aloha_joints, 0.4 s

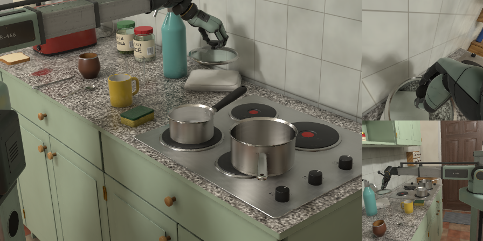R joints 46 91 164 172 -26 -54 77, 622 -668 1062, 41 -13 -90, -29 -96 0, 31, tips 15 25 124, 21 69 126, 4 73 125, -12 65 122. Torso joints 715. Camera -1401 -820 1672, 90 12 -41, 12 -99 -4
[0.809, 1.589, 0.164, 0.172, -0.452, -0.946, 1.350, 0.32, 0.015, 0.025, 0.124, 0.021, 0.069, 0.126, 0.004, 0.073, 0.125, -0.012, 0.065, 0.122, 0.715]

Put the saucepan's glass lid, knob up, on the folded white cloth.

[0.770, 1.542, 0.173, 0.181, -0.429, -0.881, 1.319, 0.16, 0.018, 0.052, 0.114, 0.020, 0.051, 0.120, 0.004, 0.063, 0.122, -0.012, 0.065, 0.122, 0.715]
